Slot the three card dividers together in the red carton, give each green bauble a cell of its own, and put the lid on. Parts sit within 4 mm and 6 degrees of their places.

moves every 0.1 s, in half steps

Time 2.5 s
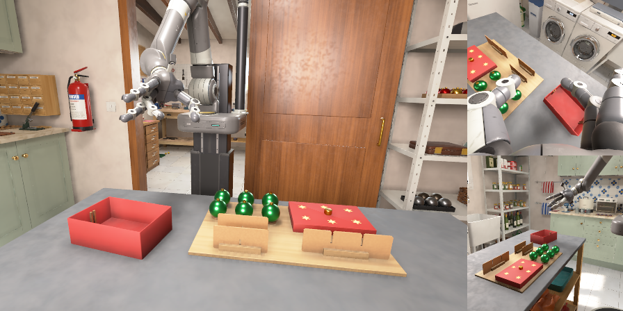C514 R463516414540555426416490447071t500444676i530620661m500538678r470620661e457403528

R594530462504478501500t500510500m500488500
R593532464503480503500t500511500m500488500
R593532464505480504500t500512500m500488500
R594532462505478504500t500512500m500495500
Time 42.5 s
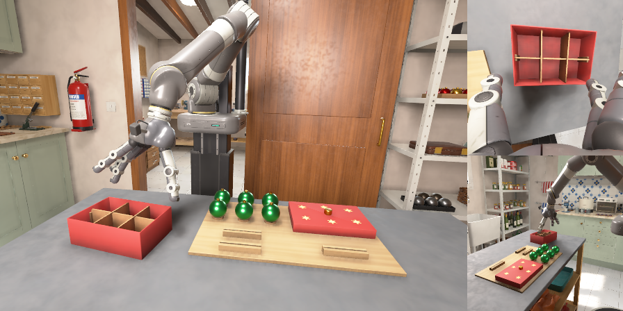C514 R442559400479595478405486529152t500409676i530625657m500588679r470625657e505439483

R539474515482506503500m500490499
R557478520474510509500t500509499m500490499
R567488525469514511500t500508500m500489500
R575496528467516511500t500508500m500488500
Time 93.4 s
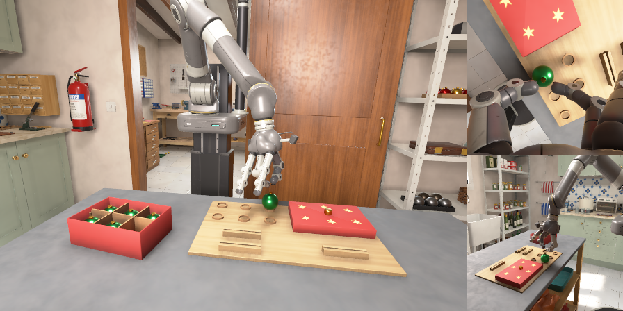C514 R531569430514598483440495420021t500477658i530624657m500521660r470625657e460432476

R500518500
R500534500503500499500
R501532498
R499522497500500500500
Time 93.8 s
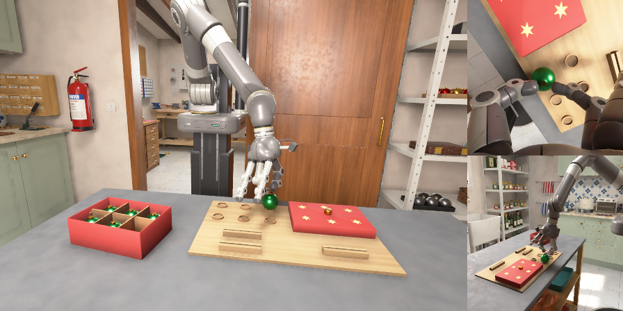C514 R531575430514598485440497420021t500477658i530624657m500521660r470625657e461435473

R499510502
hold
R500500500
hold
Rt500504500m500496500
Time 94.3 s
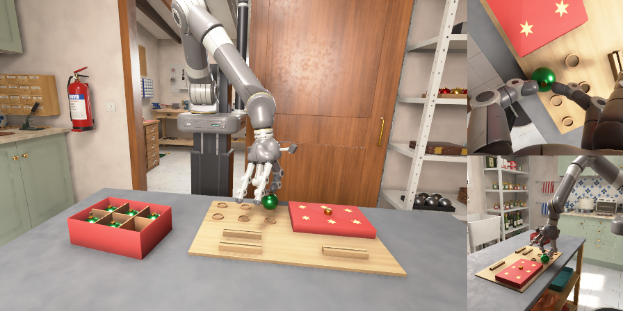C514 R531576430514598484440496420021t500477658i530624657m500521660r470625657e462436473

Rt500505500m500495500
Rt500505500m500495500
Rt500504500m500495500
Rt500503500m500495500
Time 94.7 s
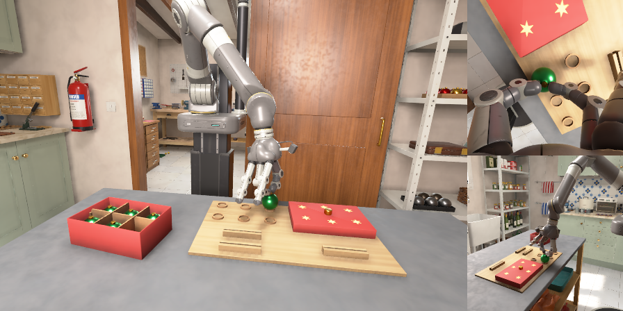C514 R531576430514598484440496420009t500482658i530624657m500515660r470625657e462436473

Rt500503500m500495500
Rt500503500m500495500
Rt500504500m500495500
Rt500504500m500499500
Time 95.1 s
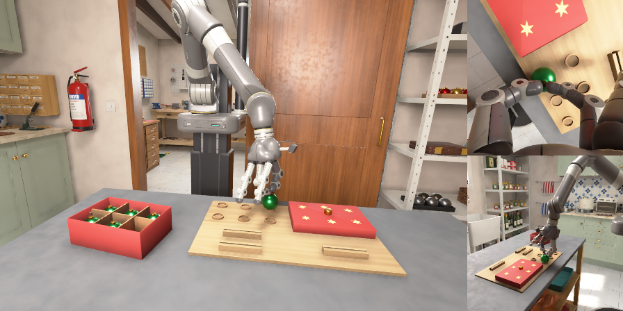C514 R531576430514598484440496420003t500484658i530624657m500511661r470625657e462436473

Rt500501499i500499501m500497498
Rt500502498i500496504m500494496r500497503
Rt500501498i500493506r500494505
Rt500503498m500493497r500493506
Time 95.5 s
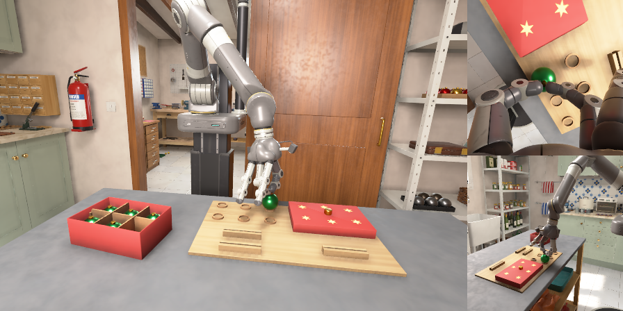C514 R531576430514598484440496420003t500484658i530619662m500511660r470621661e462436473

Rt500504498i500495504m500493497r500494505
Ri500497503r500492506
Rt500505498i500497502m500492496r500493506
Ri500496503r500493505
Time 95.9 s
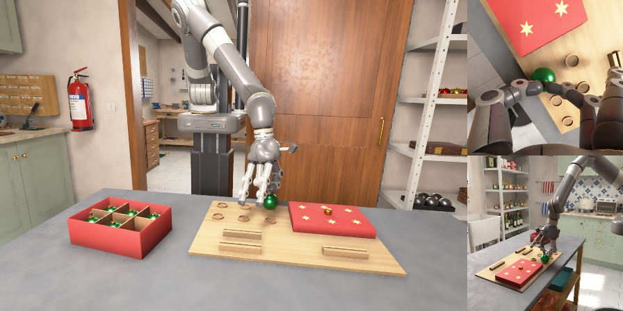C514 R531576430514598484440496420003t500484658i530612667m500510660r470613667e462436473

R500498500t500505497i500494504r500494504
R498486499i500494504r500496502
R495470496i500497502
R484448491i500497502
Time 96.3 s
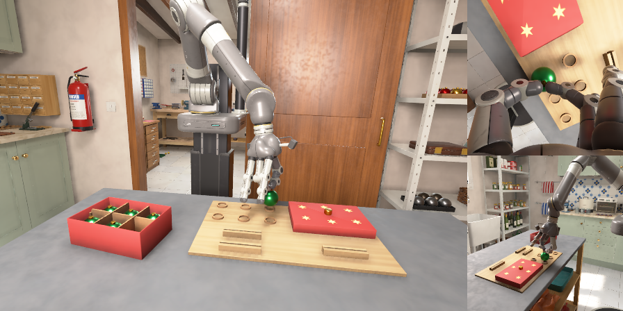C514 R530571430514598484440496420003t500484658i530607671m500510660r470603674e460434474

R466432481
R445434468500502500500
R428444456
R418458449499502502500
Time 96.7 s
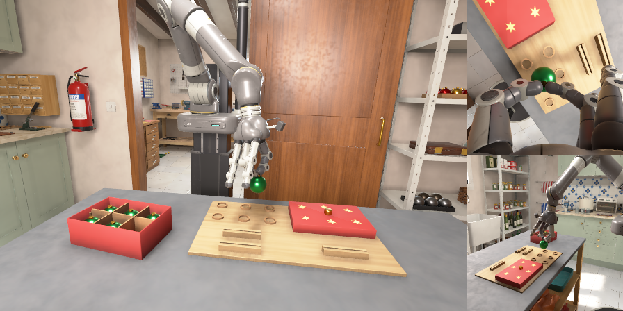C514 R517558422514598483439495421003t500484658i530605672m500510660r470602674e448429481

R411470445e444500518
R410482446e444508510
R408490446500502500500e444516505
R406496445
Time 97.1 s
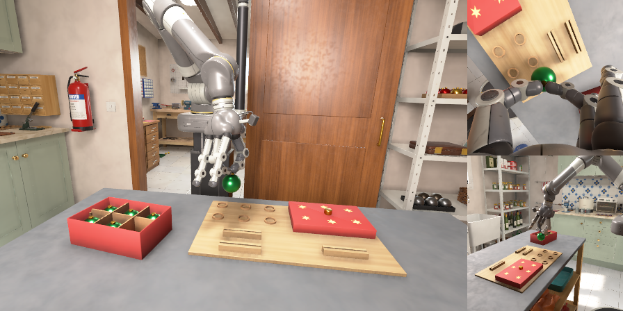C514 R497554410513598483438495422003t500484658i530605672m500510660r470602674e435431484

R409498444499502502500
R409498444
R408502446497502501500
R406502445
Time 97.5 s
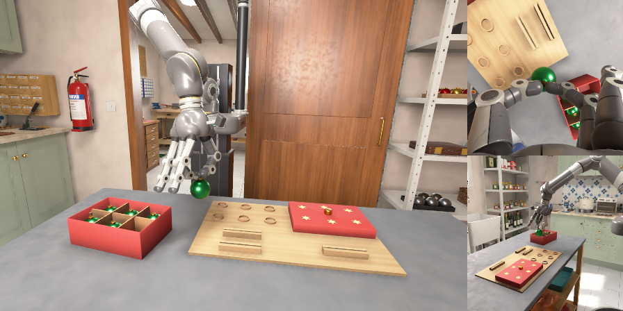C514 R476554398512598482437494422003t500484658i530605672m500510660r470602674e424437483

R406502445
R409504444499502502500
R409508444e473534492
R412512447497502501500
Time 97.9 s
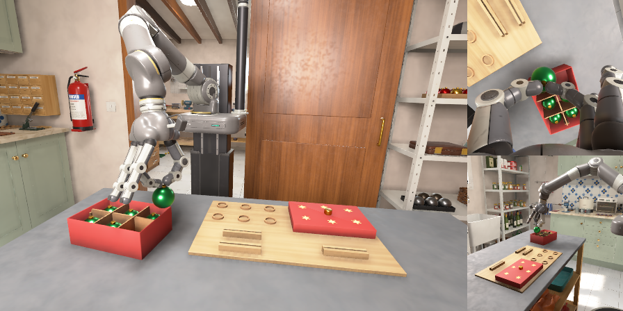C514 R456555385512598482437494423003t500484658i530605672m500510660r470602674e415445482

R419514451e468546490
R440518464e466550489
R463522478499502502500e478538491
R484514491
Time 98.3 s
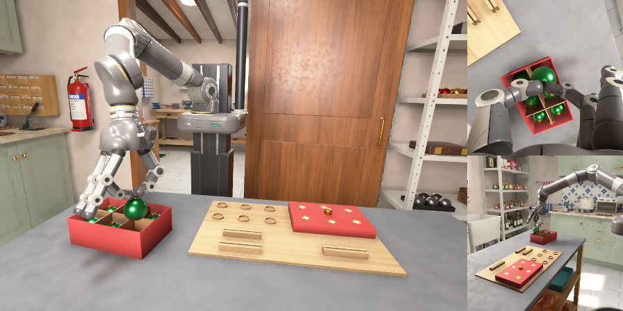C514 R444560378512598482436493424003t500484658i530605672m500510660r470602674e409455479

hold
hold
hold
R499514502
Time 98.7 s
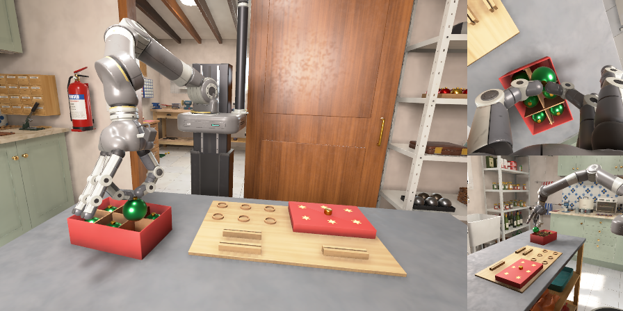C514 R444560378511598481436492424003t500484658i530605672m500510660r470602674e409456479

R499530502
R499544502498500499500
R499550502
R499550502
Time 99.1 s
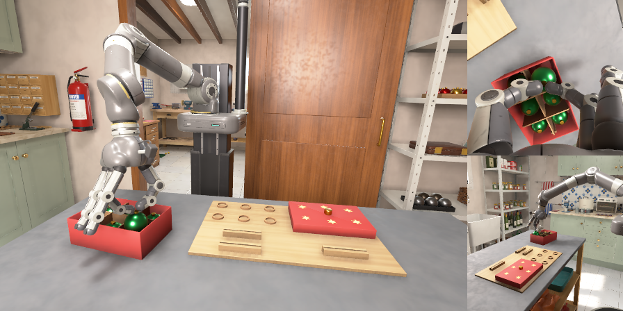C514 R444568379511597481436492424003t500484658i530605672m500510660r470602674e408460478

R500546500
R500534500
R500522500
hold
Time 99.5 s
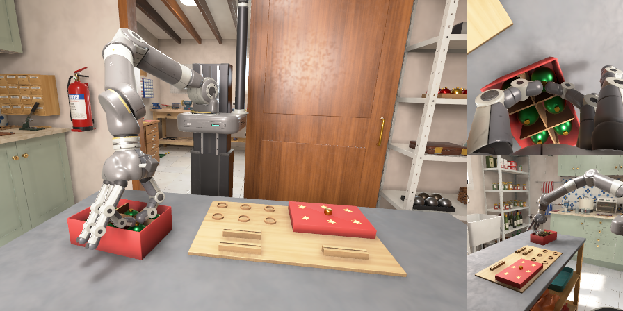C514 R444577379511597481436492424003t500484658i530605672m500510660r470602674e407464476

hold
R500500500
hold
Rt500504498m500494497r500505497
R500498500t500501499m500498499r500502499
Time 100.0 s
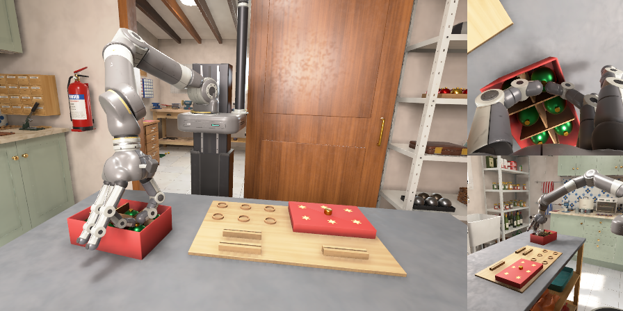C514 R444577379511597480436492424003t500484658i530605672m500510660r470603674e407464476

Rt500499500m500501500r500501500
R500496500t500498500m500502500r500499501
R500492500t500496500m500504500
R500486500t500492500i500507495m500510500r500508495
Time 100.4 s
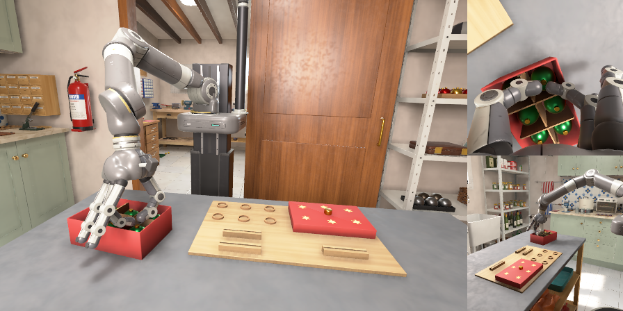C514 R444576379511597480436492424005t500483658i530605672m500511660r470604673e407464476

R500482500t500494500i500510493
R499474502i500510492r500516489
R499462502t500499500i500511491r500509493
R500446500i500510491r500507494
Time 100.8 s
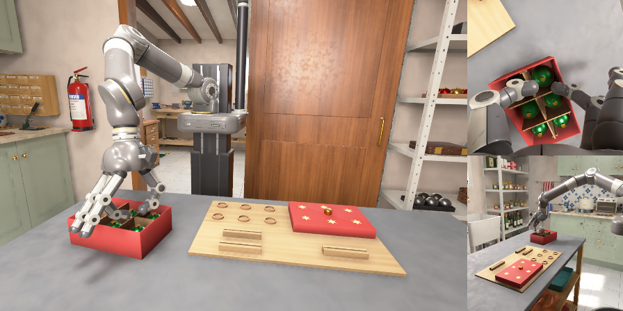C514 R444570379511597480436492424020t500477658i530615664m500520660r470615665e407460478

R500436500i500509493r500509493
R500444500r500508493
R502460501
R501480498r500503497
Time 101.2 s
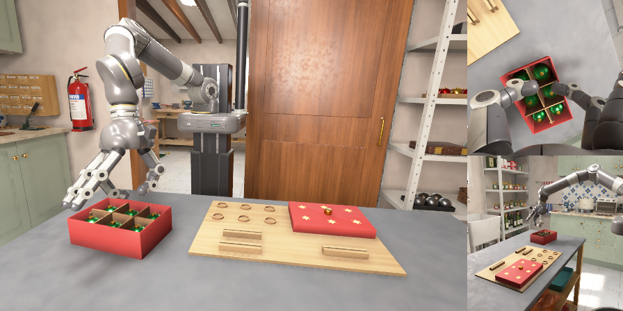C514 R444558379511597480436492424021t500477658i530625657m500521660r470623658e408455481

hold
R500500500
hold
Rm500501500
Rt500492508m500508507
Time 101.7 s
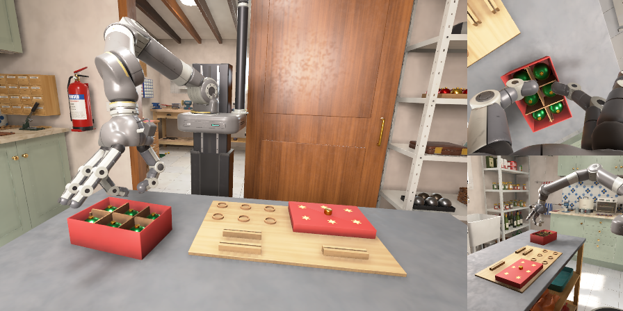C514 R444557379511597480436492424021t500477658i530625657m500521660r470624657e408455481

Rt500474519m500530518
Rt500448520m500547519
Rt500444512m500555511
Rt500454501m500538502
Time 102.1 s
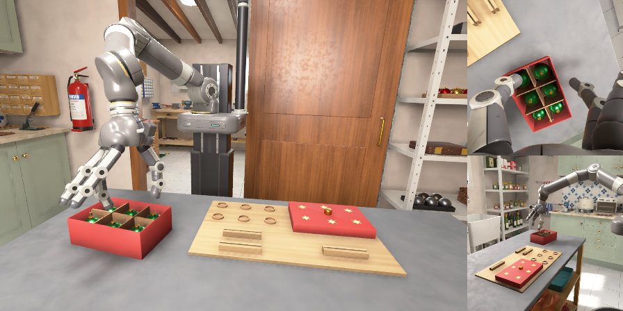C514 R444557379511597480436492424089t500444679i530625657m500557680r470624657e408455481

Rm500525497
Rt500487496
Rt500495498
R502498501t500502499m500497499
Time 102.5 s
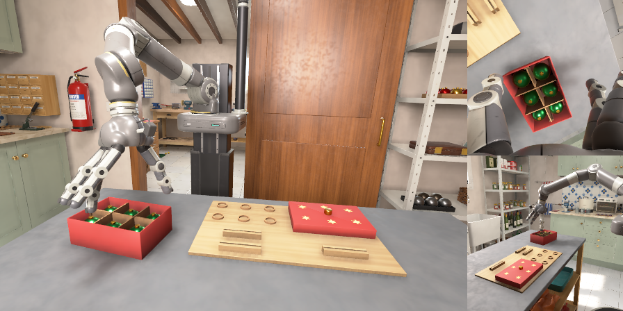C514 R444557379511597480436492424152t500409676i530625657m500590679r470624657e408455481

R508484502t500511500m500489500
R522472505t500511500m500489500
R554476515497496497500t500511499m500489499
R585488525496490492500t500508499m500490499e513478506
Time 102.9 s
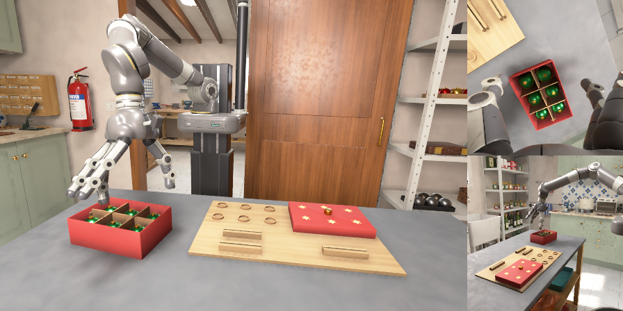C514 R447553380512597480436492424137t500419677i530625657m500579679r470625657e409451482

R598496529493488487500t500507499m500489499e509484505
R602496528492486485500t500506500m500488500
R602498530492484485500t500506500m500487500
R602500528492484485500t500507500m500487501
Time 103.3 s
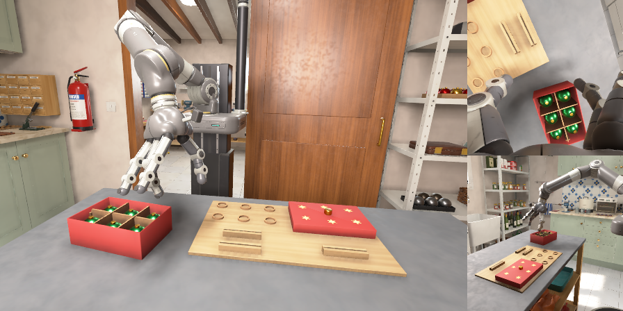C514 R472552387524594476444493417112t500428676i530625657m500563678r470625657e411449482

R602500528493484483500t500508500m500487500
R602500528495486484500t500509500m500488500
R600500527495486484500t500509500m500488500e509510486
R602500528495484484500t500509500m500488500
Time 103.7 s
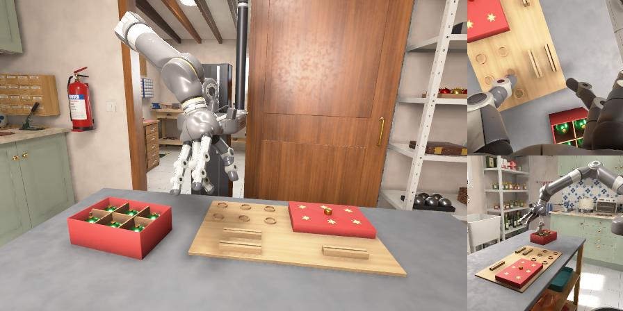C514 R493552392536590475452495412091t500435676i530625657m500550678r470625657e412450480

R602500528495484484500t500509500m500488500
R600502527495486484500t500510500m500488500
R600502527495486484500t500510500m500488500
R602502528497484482500t500511500m500495500e517530472
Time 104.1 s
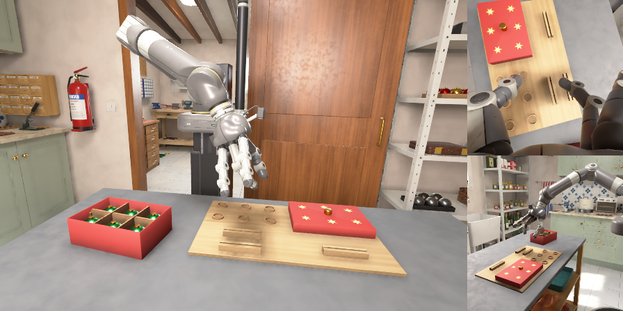C514 R519552399550583477464496407064t500447676i530625657m500534678r470625657e415455475

R602506528497484482500t500511500m500495500
R600508527497486482500t500512500m500496500
R600512527497486482500t500512500
R600514527497484482500t500512500m500498500
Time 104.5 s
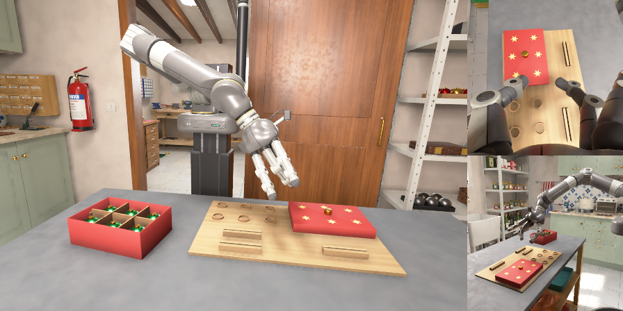C514 R541554405563576482474498403046t500459676i530625657m500529678r470625657e421464467

R598522527497486482500t500502499m500497499
R595532524499486483500t500503499i500498501m500493498r500497503e537564463
R587544523498486485500t500502500i500500499m500499500r500500501e536576465
R574556519498490487500t500505500i500499500m500497500r500499501e534576471
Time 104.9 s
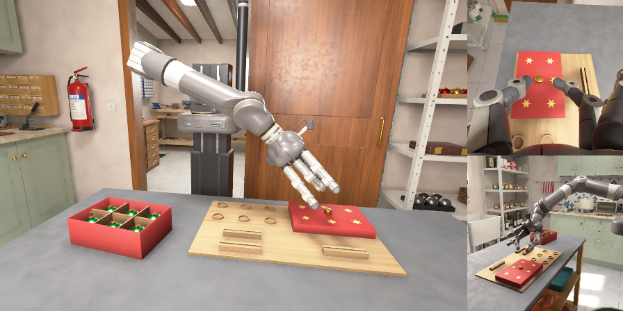C514 R563560411573568489486500401036t500464676i530623659m500524677r470624658e429479459

R544554512500494492500t500507499i500495504m500495499r500494505e522560482
R518544504499498496500t500501500i500502499m500503501r500500499
R504526501t500502500i500502499r500505496
Rr500505495
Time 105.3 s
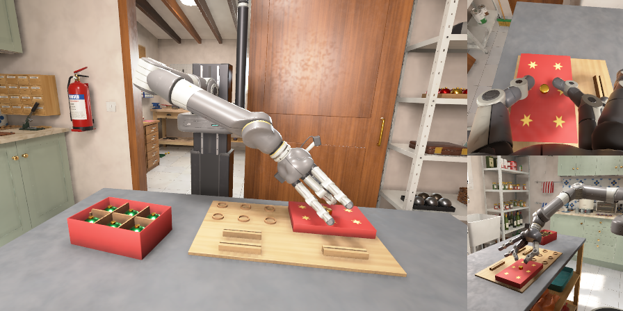C514 R570570413576564491489500401033t500468676i530624658m500525678r470618662e433489456

Ri500501499r500505496
Rr500505496
Rr500503497
Rr500504496
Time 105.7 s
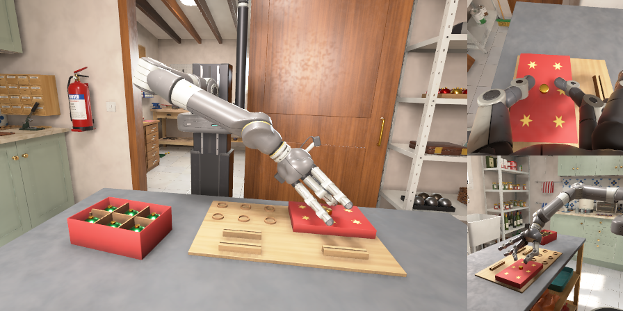C514 R570570413576564491489500401035t500469676i530625657m500527678r470623659e433488456

R498508499r500502498
R498522499
R498534499
R500538500
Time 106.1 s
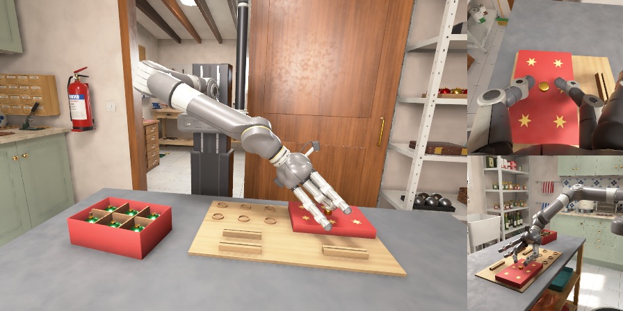C514 R569574412576564491488500401035t500469676i530625657m500528678r470625657e433492456

R500532500
R500522500
R500512500
R500504500
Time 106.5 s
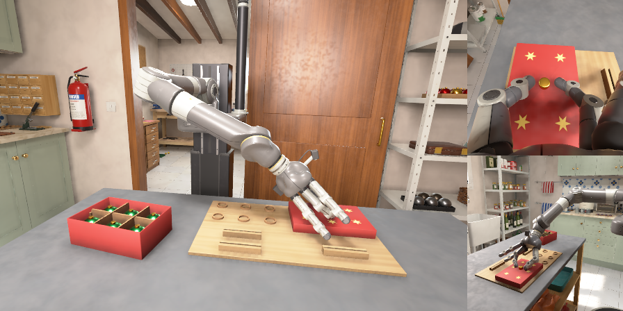C514 R569579413576564491489500401035t500469676i530625657m500528678r470625657e434496455

hold
hold
Rt500504500m500495500
hold
Rt500504500m500494500
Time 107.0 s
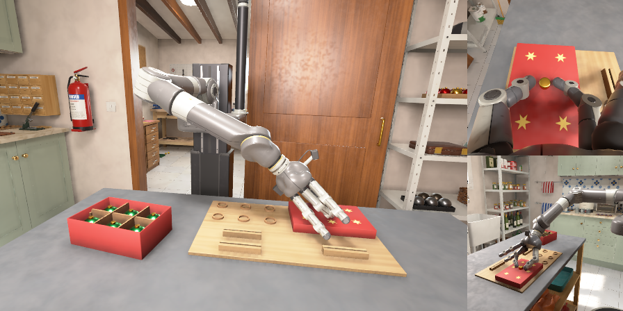C514 R569579413576564491489500401029t500471676i530625657m500524678r470625657e434496455

Rt500505500m500494500
Rt500505500m500494500
Rt500505500m500494500
Rt500505500m500499500
